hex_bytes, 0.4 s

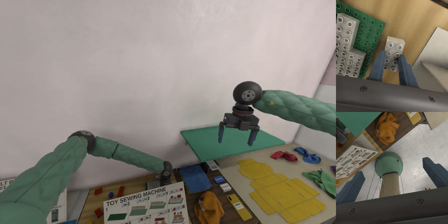R 289 292 409, 0 100 0, 99 0 -17, 110. L -16 813 554, 0 100 0, 39 0 -92, 24. Base. Camera 873, 0 36 93, 100 0 0

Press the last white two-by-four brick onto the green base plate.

8077FE80380080080000085C5527BA7FD817A3FE67800800800
